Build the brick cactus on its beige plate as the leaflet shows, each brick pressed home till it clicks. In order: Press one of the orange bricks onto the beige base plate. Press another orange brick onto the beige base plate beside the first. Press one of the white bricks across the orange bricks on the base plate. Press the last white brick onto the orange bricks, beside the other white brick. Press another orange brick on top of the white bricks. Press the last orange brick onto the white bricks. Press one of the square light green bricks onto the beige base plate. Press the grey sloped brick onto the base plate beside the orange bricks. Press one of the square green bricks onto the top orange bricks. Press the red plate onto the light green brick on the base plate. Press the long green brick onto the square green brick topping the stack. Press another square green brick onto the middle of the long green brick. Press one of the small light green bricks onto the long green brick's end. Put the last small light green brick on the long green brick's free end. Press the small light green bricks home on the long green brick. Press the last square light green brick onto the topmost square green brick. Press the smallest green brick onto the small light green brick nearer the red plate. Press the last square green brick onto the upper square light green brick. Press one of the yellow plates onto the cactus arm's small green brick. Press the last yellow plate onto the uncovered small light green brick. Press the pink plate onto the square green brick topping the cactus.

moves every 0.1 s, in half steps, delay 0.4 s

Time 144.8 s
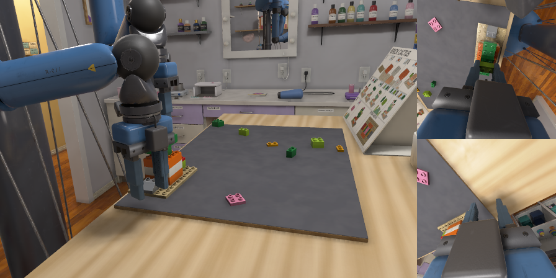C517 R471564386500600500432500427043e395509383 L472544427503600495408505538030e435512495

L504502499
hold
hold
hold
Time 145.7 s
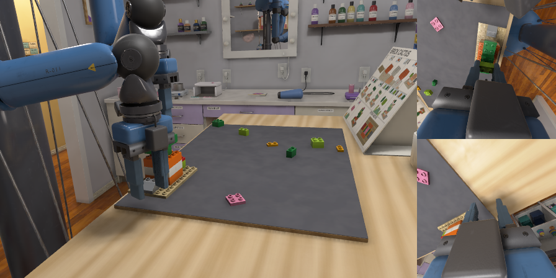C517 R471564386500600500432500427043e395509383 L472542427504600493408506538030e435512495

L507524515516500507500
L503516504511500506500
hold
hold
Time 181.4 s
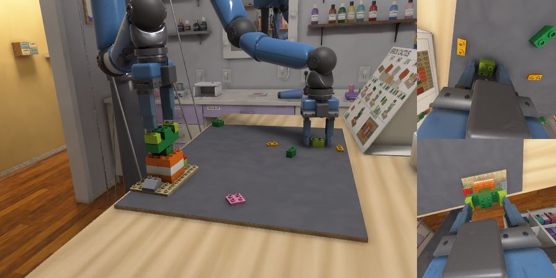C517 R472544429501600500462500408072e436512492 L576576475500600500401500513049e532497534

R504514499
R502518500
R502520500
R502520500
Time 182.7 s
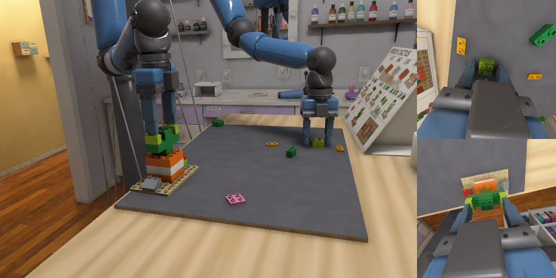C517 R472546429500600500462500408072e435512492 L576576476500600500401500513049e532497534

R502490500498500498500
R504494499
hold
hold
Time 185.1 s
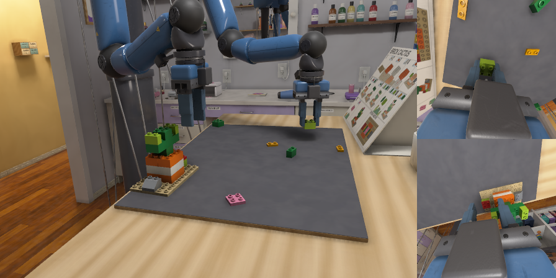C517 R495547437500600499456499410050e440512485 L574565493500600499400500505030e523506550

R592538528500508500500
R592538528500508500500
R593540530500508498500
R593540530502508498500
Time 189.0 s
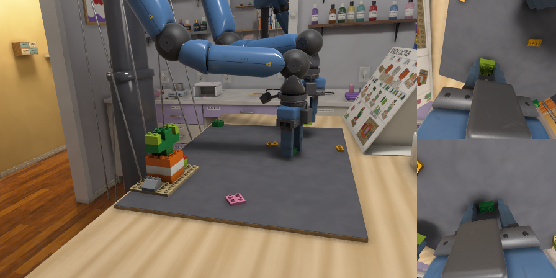C517 R554576458500600500440501420050e480502475 L573564496499600500400499504030e522507552

R504506497500500500460
R504506497500500500469
R502504498
R494498499
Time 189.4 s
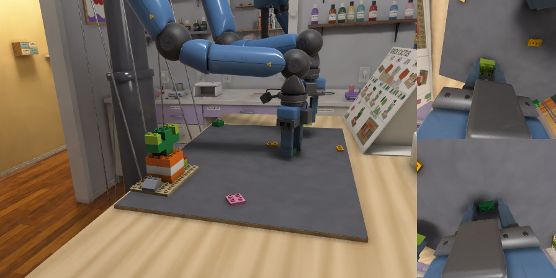C517 R553576458500600500440500420036e481501475 L573564496499600500400499504030e522507552

R480490500500504500500
R458484501500512500500
R440482503500522500500
R425484503500528500500
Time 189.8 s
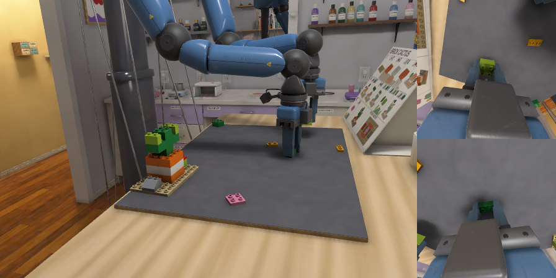C517 R553576458500600500440500420030e480502475 L573564496499600500400499504030e522507552

R419486504500530500500
R418488505500532502500
R419490504500532502500
R419492502500532502500
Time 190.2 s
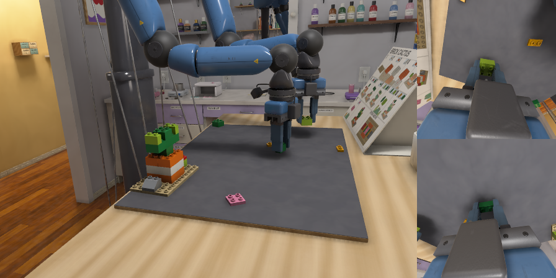C517 R544572459500600500433500426030e470506477 L574564496499600500400499504030e522507552

R417494503500532502500
R416496505500530502500
R418498505500530500500
R425500503500528500500
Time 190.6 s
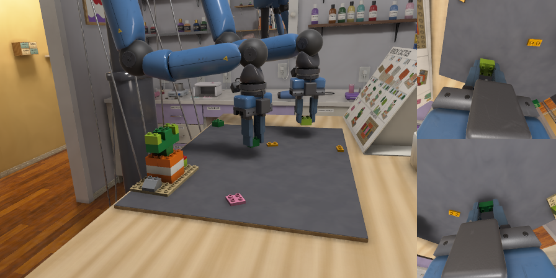C517 R523567460500600500416500446030e448512483 L573564496499600500400499504030e522507552

R436500503500524502500
R456502502500518502500
R474504501498512500500
hold
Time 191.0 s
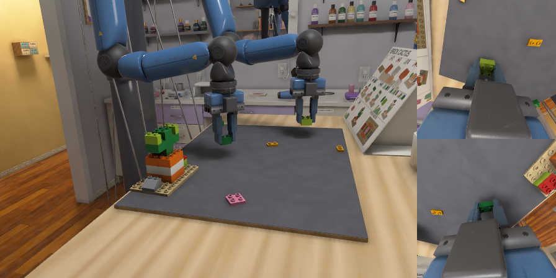C517 R507566461500600500406500465030e435512487 L573564496499600500400499504030e522507552

R500504498
hold
hold
hold
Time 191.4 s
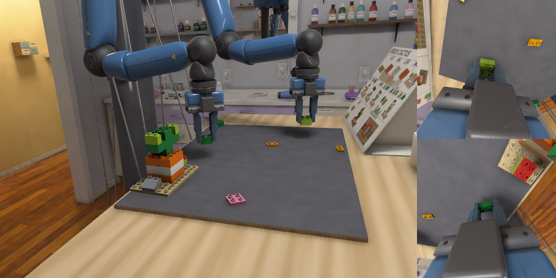C517 R496565462500600500402500479030e425511492 L573564496499600500400499504030e522507552

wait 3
R500502500
hold
R502504498
hold
B498498499
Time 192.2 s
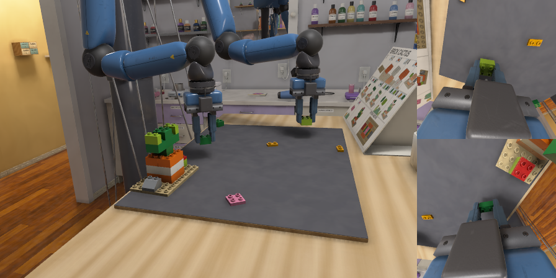C517 R495565462500600500402500479030e425511492 L573564496499600500400499504030e522507552

B492493495
B483487491
R496502499502500500500 B474482487
B467477483
R492502499 B463474480
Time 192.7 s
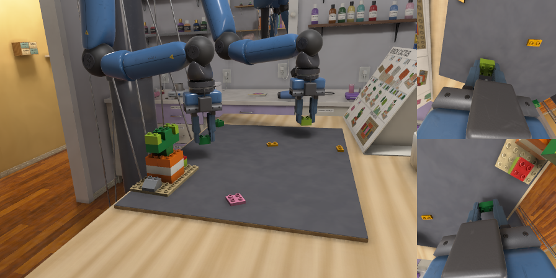C517 R494565461500600500402500479030e423511492 L572565495499600500400499504030e520507552

L498500498500500498500 B462473480
B464474480
B468476483
B474480486
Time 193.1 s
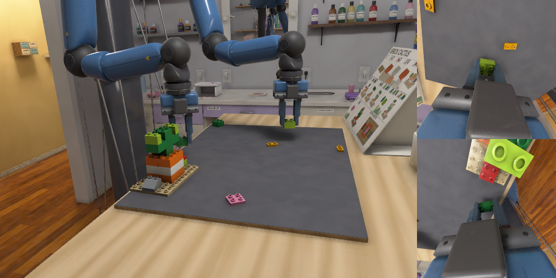C517 R473565460500600500401500484030e404511494 L553564489499600500400499509030e504507548

B480485488
B487492492
hold
hold
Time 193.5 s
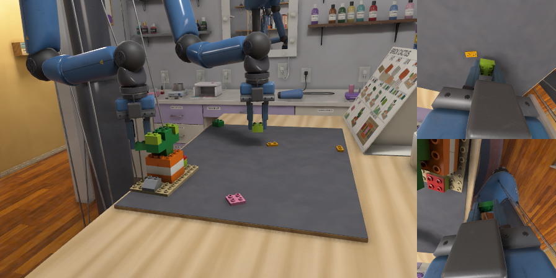C517 R449566456501600501401501490030e382510496 L530564482501600501401500514030e485508547

hold
hold
hold
hold
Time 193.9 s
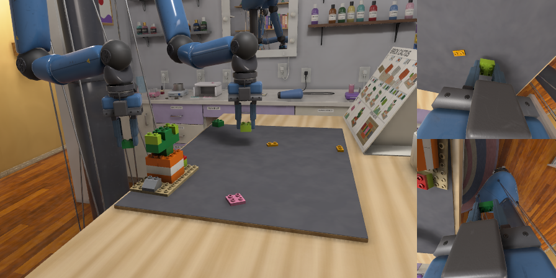C517 R444565460500600500400500491030e377510497 L526564484500600500401500516030e481508548

hold
L503504504
hold
hold
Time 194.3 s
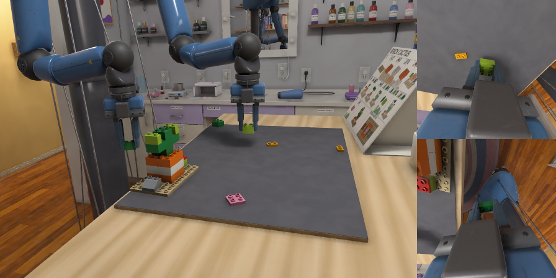C517 R445566458500600501400500491030e378510497 L527564482500600500401500516030e482508547

hold
R502502500
hold
hold
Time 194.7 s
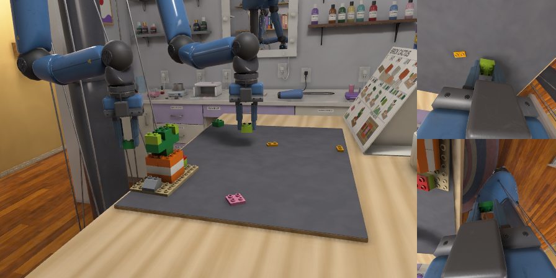C517 R445565459500600500400500491030e377510497 L527564483500600500401500516030e481508548

hold
hold
hold
hold
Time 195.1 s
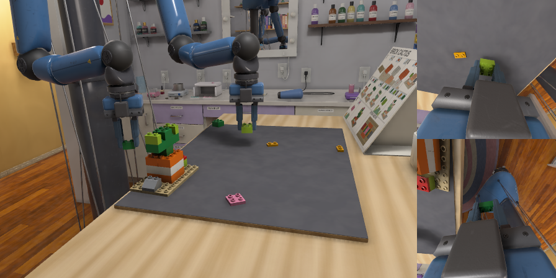C517 R445565459500600500400500491030e378510497 L527564483500600500401500516030e481508547

L502502502
L503502504
hold
hold
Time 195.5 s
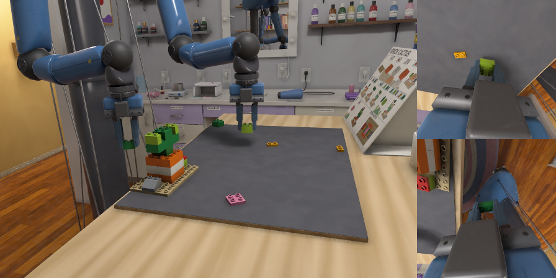C517 R445565459500600500400500491030e377510497 L527564483500600500401500516030e481508548

hold
L494496491
L484488478
L467478463500504500500
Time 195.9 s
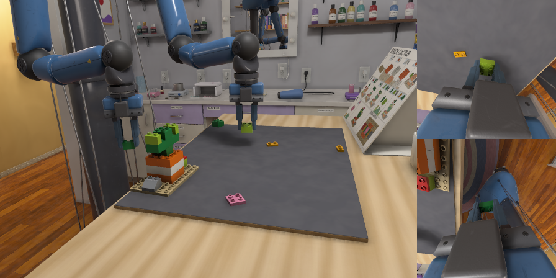C517 R445565459500600500400500491030e377510497 L527564483500600500401500516030e481508548

L455470451500506500500
L445464441500508500500
L438464436498508502500
L435466434498508502500
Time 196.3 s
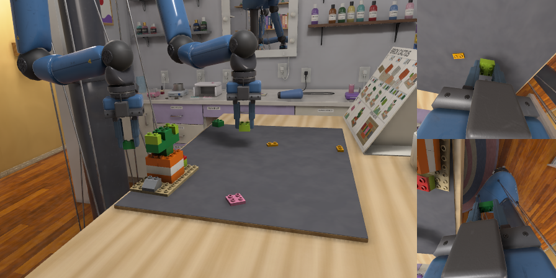C517 R445565459500600500400500491030e378510497 L524562480500600500401500516030e481508547

L437468432500510502500
L435470432500510500500
L435470432500508500500
L435472432500508502500
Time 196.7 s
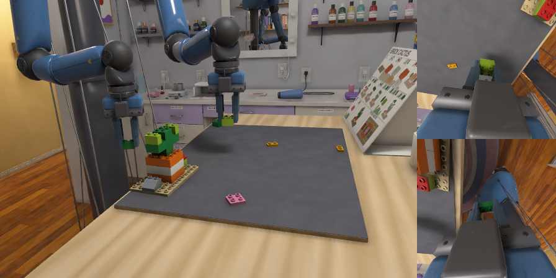C517 R445565459500600500400500491030e378510497 L509552465500600500403500523030e479506539

L433474431498508502500
L433480431498508502500
L435486432500510500500
L440494438500508500500
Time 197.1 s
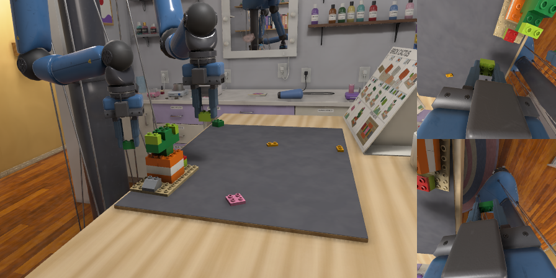C517 R445565459500600500400500491030e378510497 L494545450500600501404500530030e476501527

L448500446498506500500
L465508462498506500500
L482512479
L495510493
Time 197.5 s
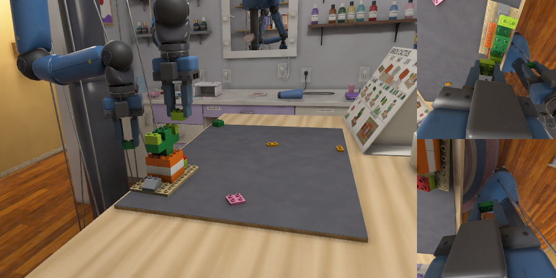C517 R445565459500600500400500491030e378510497 L480542437500600501406500535030e473496518

hold
L504502501
hold
hold
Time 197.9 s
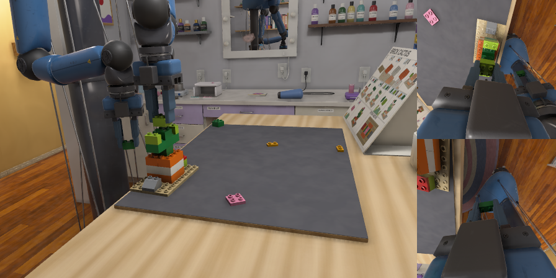C517 R445565459500600500400500491030e377510497 L473543429500600500407500538030e470490510

hold
hold
hold
hold
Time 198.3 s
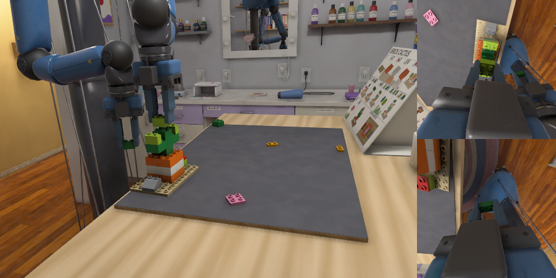C517 R445565459500600500400500491030e377510497 L473543429500600500407500538030e470490510

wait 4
L502506500500500502500
L500508498
L502508498
L502506500
L504506499
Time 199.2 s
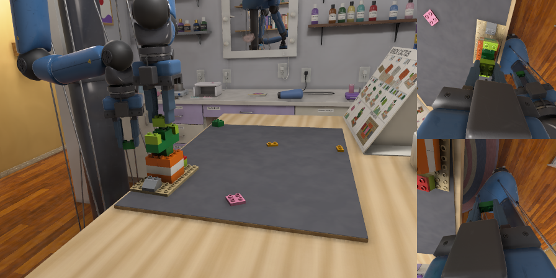C517 R445565459500600500400500491030e377510497 L473543429500600500407500538030e470490510

L504508499
hold
L502504502
hold
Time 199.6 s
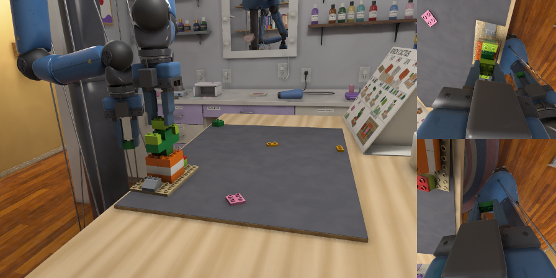C517 R445565459500600500400500491030e377510497 L472544429500600500407500538030e470490510

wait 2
L502510502
L502516502
L502520502
L504522501
L504520501
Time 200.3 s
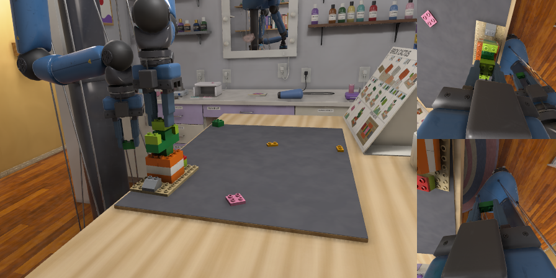C517 R445565459500600500400500491030e378510497 L472545429500600500408500538030e470490510

hold
L502514502
L502508502
L502506502
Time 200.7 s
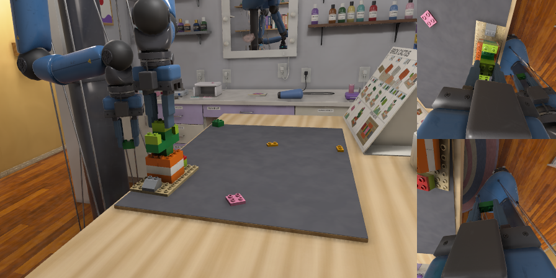C517 R445565459500600500400500491030e377510497 L472545429500600500408500538030e470490509

L502502502
hold
hold
hold
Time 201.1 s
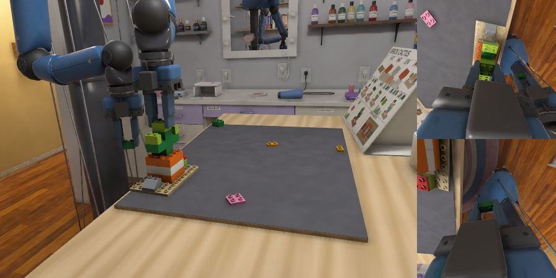C517 R445565459500600500400500491030e377510497 L472545429500600500408500538030e470490510

L504502501500502500519
hold
hold
hold
hold
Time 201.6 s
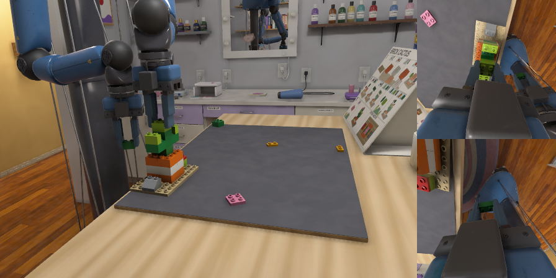C517 R445565459500600500400500491030e377510497 L472545429500600500408500538030e470490510

hold
L502500500
L502486500
L505474505
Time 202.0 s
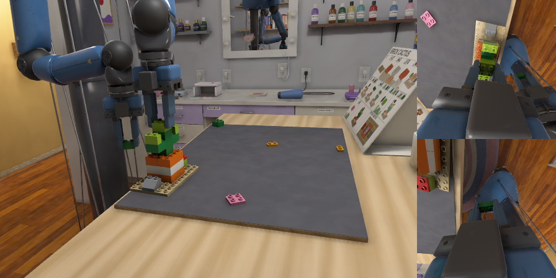C517 R445565459500600500400500491030e377510497 L472545429500600500408500539047e470490510

L522478533
L538490566500504502500
L548502587500508502500
R507500503 L552510596502508500500
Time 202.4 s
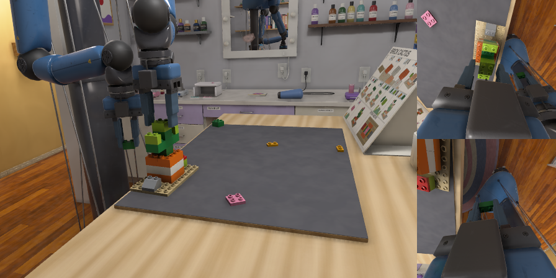C517 R445565459500600500400500491030e377510497 L472543429500600500408500539049e470490510

R508488499 L552516600502508500500
R513474494500504500500 L552518600502510500500
R526456485500512500500 L550520599502510500500
R542442474500522502500 L548522597500510500500
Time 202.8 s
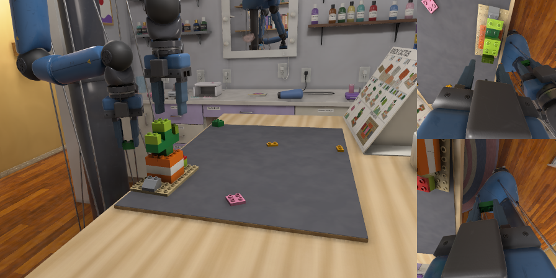C517 R445565459500600500400500491030e378510497 L480541444499600500409500542049e472500525

R556440463500528502500 L548524597500510500500
R570444457498530500500 L548524599502510500500
R579452451497532496500 L546526599502508500500
R580462449497532494500 L542526600502508500500
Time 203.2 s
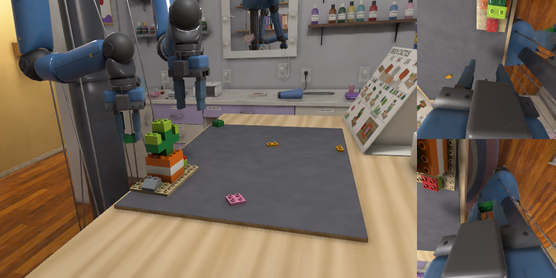C517 R448557456501600500400501497030e384511494 L490544466500600500413500548049e473508543

R575476452497530494500 L538528599502510500500
R566488458500526498500 L536528599500510500500
R548500471502518502500 L534530602500510500500
R529508483503510506500 L532534600502510500500
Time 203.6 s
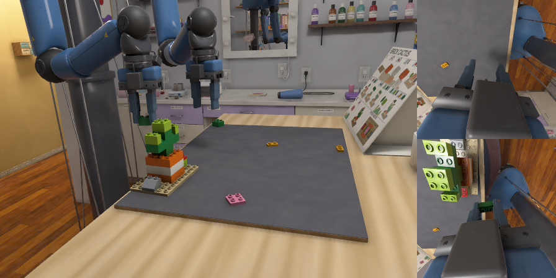C517 R464545447502600499402502521030e402511484 L499548488500600500416500554049e469512561

R515508493 L528536601502508500500
R508504499500502502500 L524536601502508500500
L516540601502510498500
L507544598502510498500
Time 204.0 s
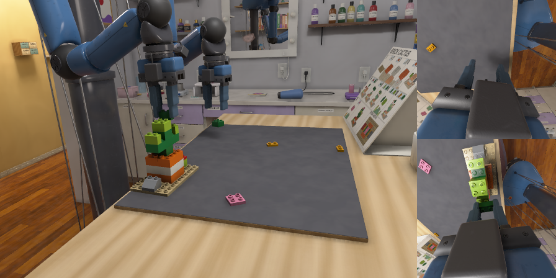C517 R475543439502600499407502537030e413509478 L506554510499600499421500561049e460512575

R502502500 L497544588500508500500
L489542573500506500500
L486534549502506500500
L491522528
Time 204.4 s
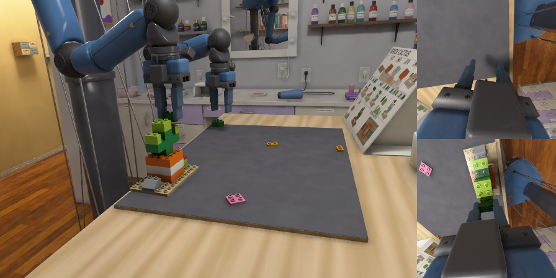C517 R476543438500600500408500539030e414509477 L510562532500600500425500566049e447509581

L496512513
L501508504
hold
hold
